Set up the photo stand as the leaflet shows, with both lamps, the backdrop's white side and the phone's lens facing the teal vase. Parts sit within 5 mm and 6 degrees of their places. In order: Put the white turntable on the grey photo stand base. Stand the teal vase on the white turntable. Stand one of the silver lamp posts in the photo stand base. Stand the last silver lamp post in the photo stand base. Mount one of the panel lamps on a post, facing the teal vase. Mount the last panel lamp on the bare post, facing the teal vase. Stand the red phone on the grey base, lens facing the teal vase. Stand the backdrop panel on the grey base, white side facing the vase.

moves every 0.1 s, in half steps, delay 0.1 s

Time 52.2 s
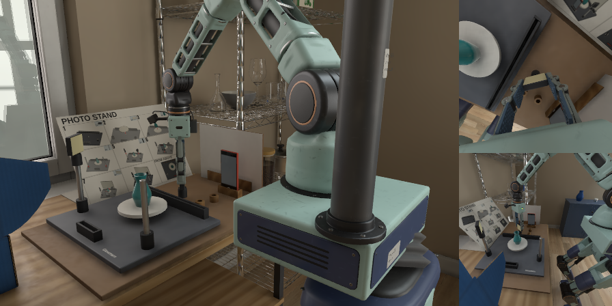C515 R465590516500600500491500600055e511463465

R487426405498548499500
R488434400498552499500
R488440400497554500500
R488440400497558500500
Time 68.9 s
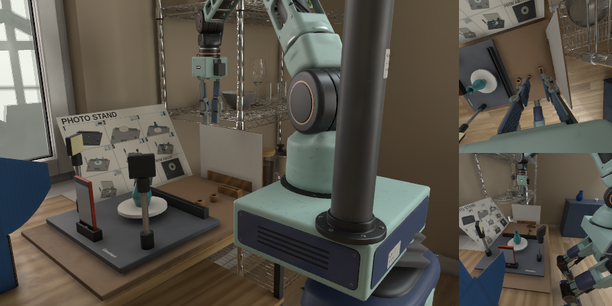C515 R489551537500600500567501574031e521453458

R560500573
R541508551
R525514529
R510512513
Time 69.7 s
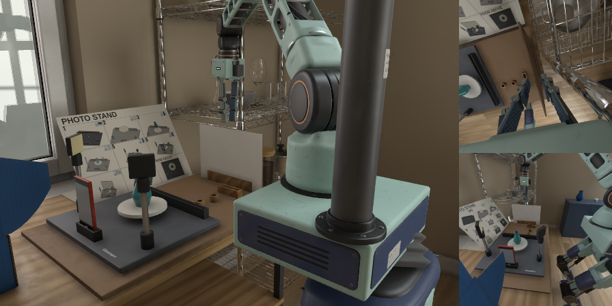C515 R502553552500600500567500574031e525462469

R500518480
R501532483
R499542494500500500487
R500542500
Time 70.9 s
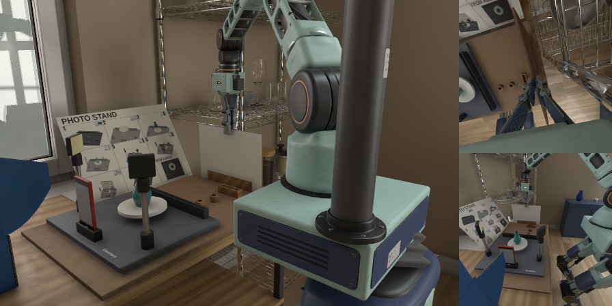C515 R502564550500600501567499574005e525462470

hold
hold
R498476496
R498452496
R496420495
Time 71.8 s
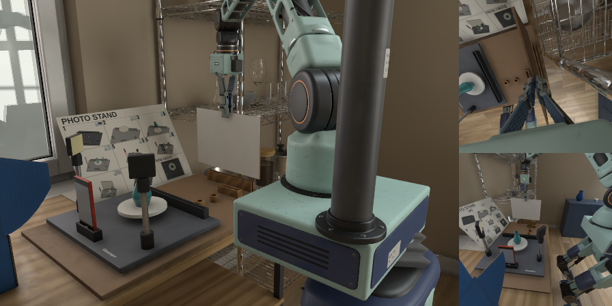C515 R499549546500600500567500574005e525457464

R421496405500500503500
R423496406
R421494405499500502500
R420494407500500503500
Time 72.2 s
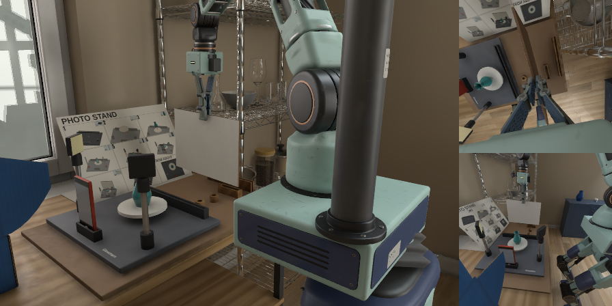C515 R482548526498600501567500574004e521448451

R423496406
R429500416
R437504427
R458512450
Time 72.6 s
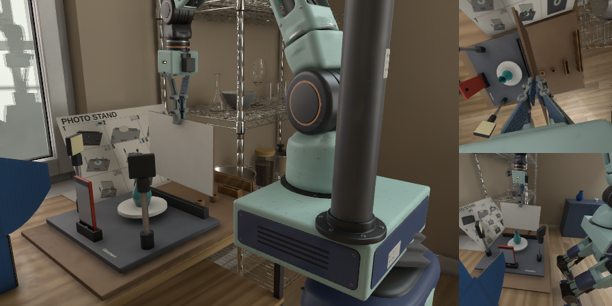C515 R465547506498600502567500574004e518444441

R478520473
R493516490
hold
R500498500
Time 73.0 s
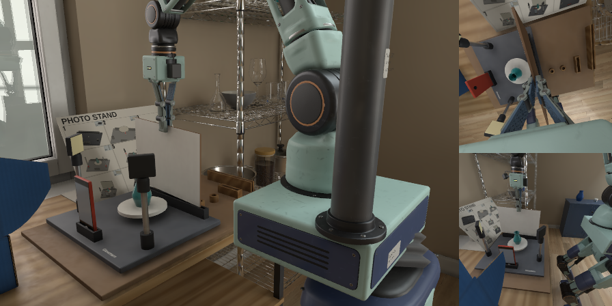C515 R458551499498600502567500574004e516444440

hold
hold
R503502500
R506508499
R506510499
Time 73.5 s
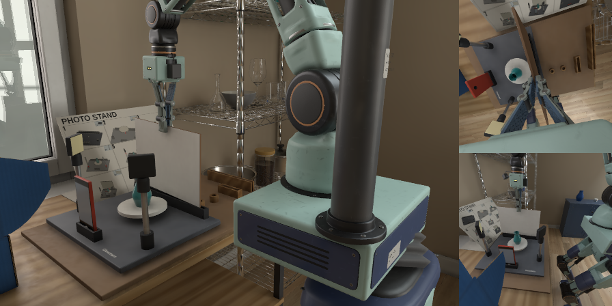C515 R459551499497600502567501574004e516444440

R506512499500498503500
R506512499
R503514500
R500498500
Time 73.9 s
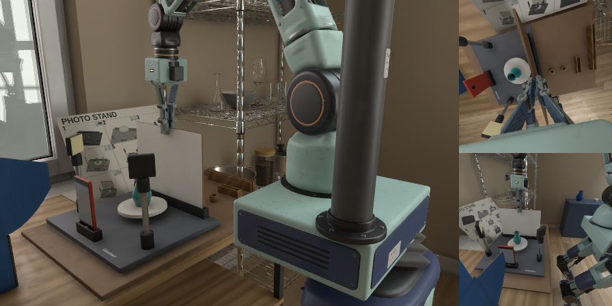C515 R460552499496600502567501575004e516444440

hold
hold
hold
hold
hold
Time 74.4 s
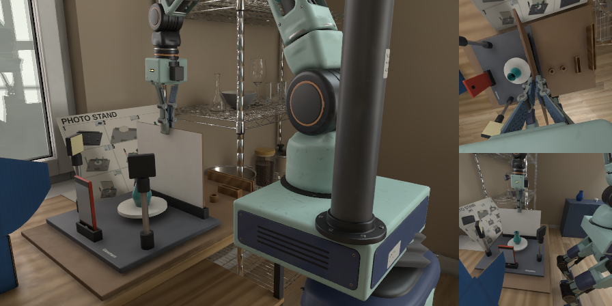C515 R460552499497600501566501575004e516444440

R501500498
R504502498
R508504499
R508510499
R506514499
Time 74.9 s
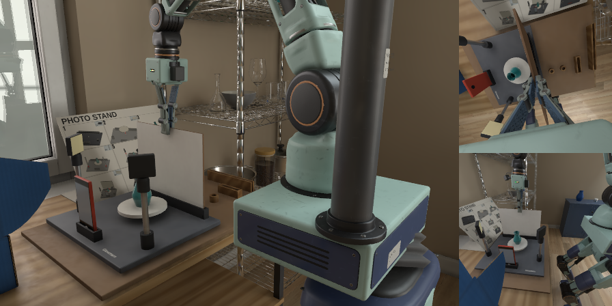C515 R460552499496600502566501575004e517444440

R500500500
R501498498
hold
hold
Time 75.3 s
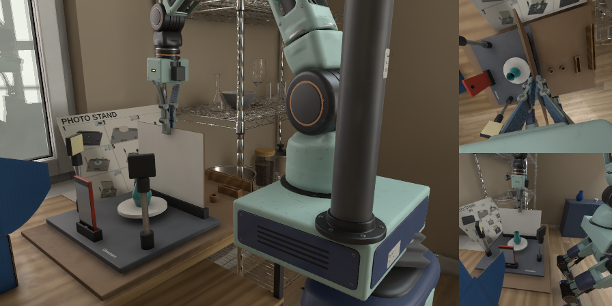C515 R460552499496600502566501575004e517444439

R500500500
hold
R501500498
R501502498
R501504498
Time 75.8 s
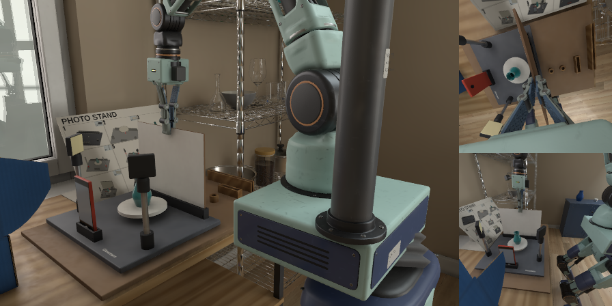C515 R461552499496600502566501575004e517443439

R500506500
hold
hold
R500506500
R499506502
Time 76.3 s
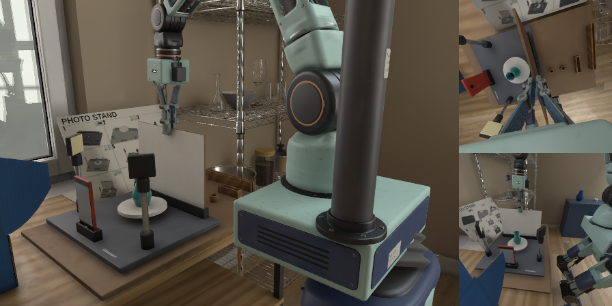C515 R461553498496600502566501575004e517443439

hold
R499504502
R501502498
R501500498500500500500
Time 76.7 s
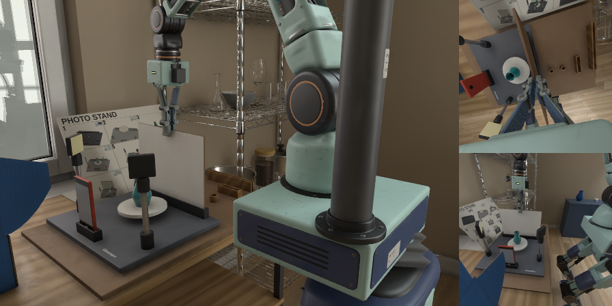C515 R461554499497600501567501575004e517444440

R500502500
R500506500
R500506500
R501506498
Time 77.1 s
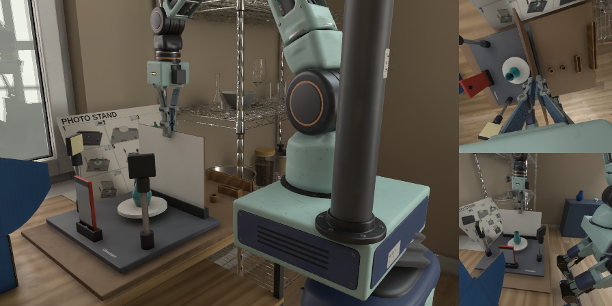C515 R461555499497600501567501575004e516444440

R500506500
R500506500
R500506500501502498500
R500506500
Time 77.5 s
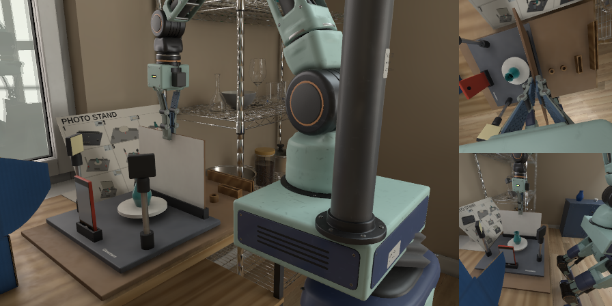C515 R461556499496600501567501574004e516444440

R500506500500500500500
R502506501
R502506501
R500506500
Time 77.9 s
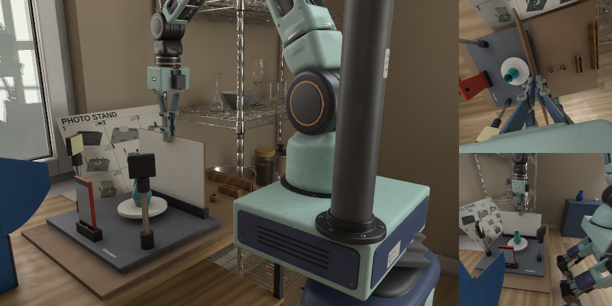C515 R461558499497600502567501574004e515445441

R500506500
R501506498
R501506498
R501508498498500499500
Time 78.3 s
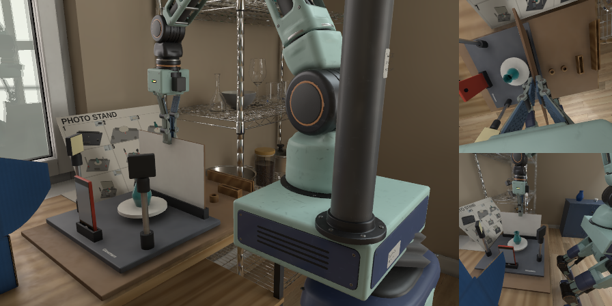C515 R461559499497600502567501574004e515445441

hold
R502508497498500499500
R502508497498500499500
R501506498
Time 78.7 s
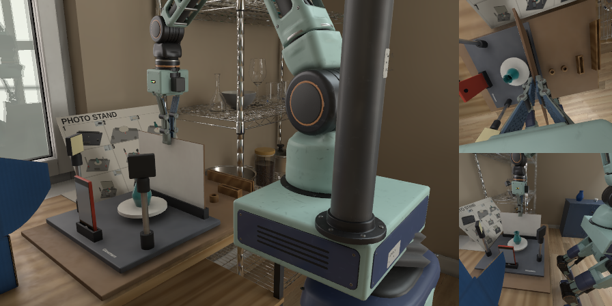C515 R460559499497600501567501574004e514446442

R503506500497500498500
hold
R500500500500500500500
hold
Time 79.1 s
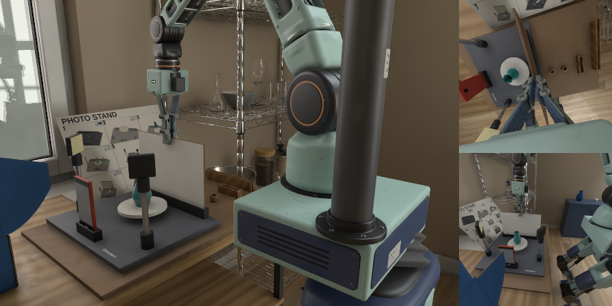C515 R460559499497600500567501574004e514446442

hold
hold
hold
R500500500500500500523
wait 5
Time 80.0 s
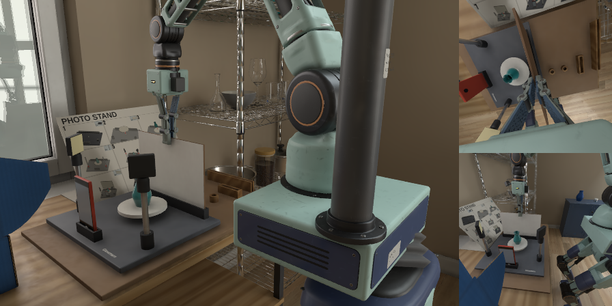C515 R460559499498600501567501574005e514446442

hold
hold
hold
hold
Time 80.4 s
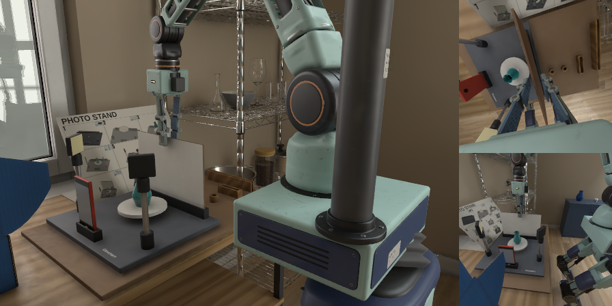C515 R460559499498600501567501574029e514446442

hold
hold
R500484500
R500466500
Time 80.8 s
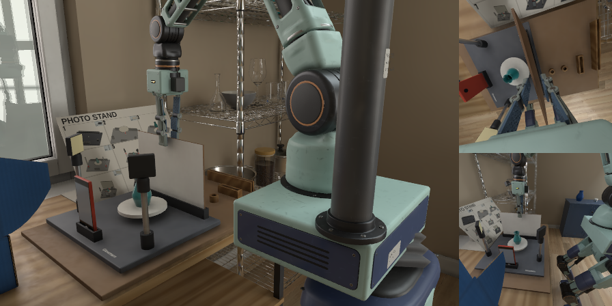C515 R460559499498600500567501574029e514446442

R500452500
R501448498500500500533
R502446497
R508446493500500500540
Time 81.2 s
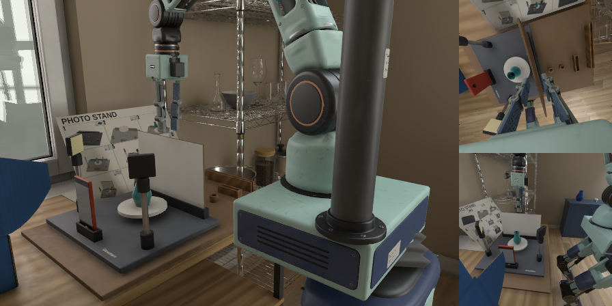C515 R460548499497600501567501574037e517444439

R513444490500500500540
R518446483500500500540
R519456482500500500540
R519470485498500499540
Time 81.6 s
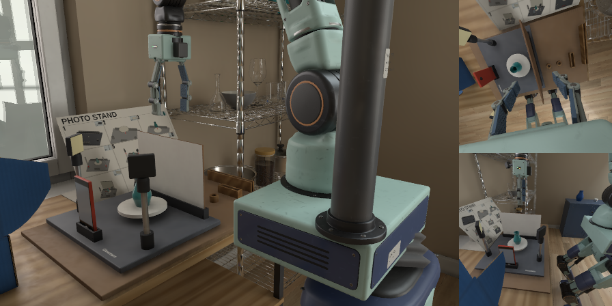C515 R463537496497600501567501574091e521440433

R513484490498500499540
R506494495
R504498498
hold
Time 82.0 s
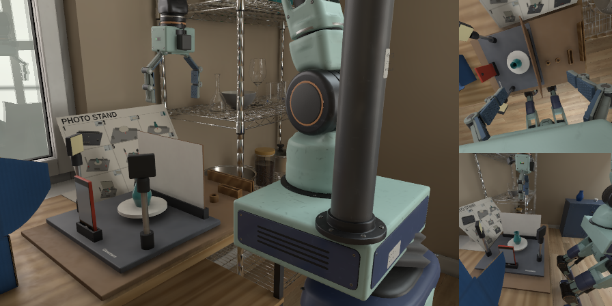C515 R466533494497600501567501574138e524438430

hold
hold
hold
hold
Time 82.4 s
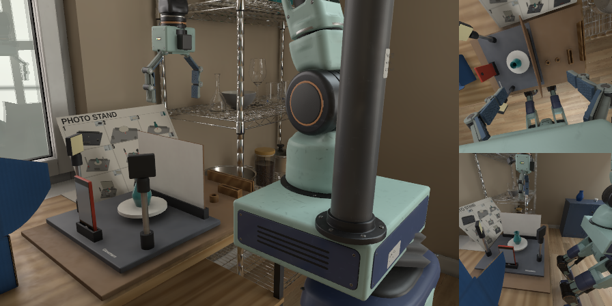C515 R466533494497600501567501574138e524438430

hold
hold
hold
hold
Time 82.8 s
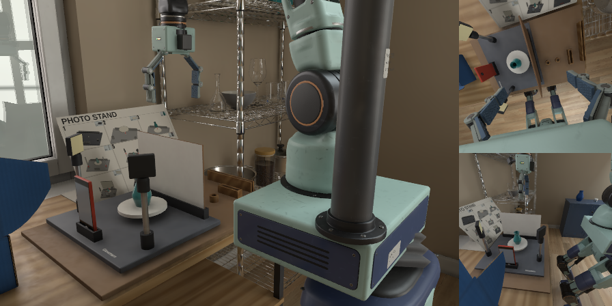C515 R466533494497600501567501574138e524438430

hold
hold
hold
hold
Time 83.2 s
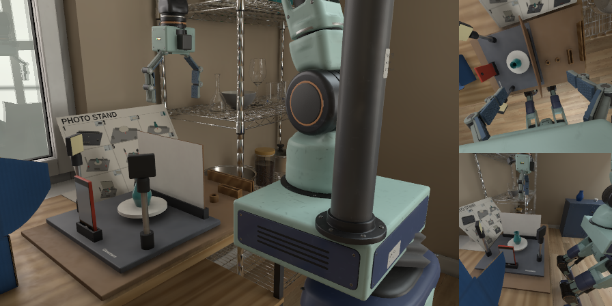C515 R466533494497600501567501574138e524438430

done
